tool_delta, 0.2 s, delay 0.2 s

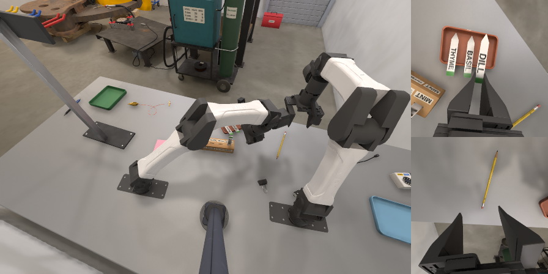R 395 513 420, 2 100 -4, -100 2 9, 75. L 182 581 470, -7 91 42, 95 -6 30, 15. Camera 634, 0 82 57, 100 0 0

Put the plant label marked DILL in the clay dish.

R500500500 L494505512502499509498
